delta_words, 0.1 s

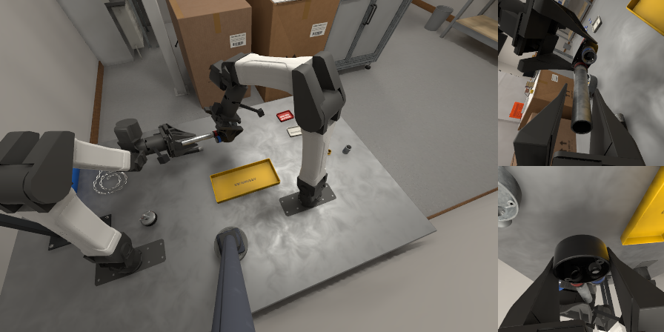R -81 533 460, -44 86 -26, 50 -1 -86, 64. L -193 509 407, 85 19 50, 0 94 -35, 35. Camera 630, 0 86 51, 100 0 0

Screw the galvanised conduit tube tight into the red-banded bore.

R right 0 tipaway 0 close 10 L left 1 down 1 tipnear 16 ccw 3 tipright 9 close 1
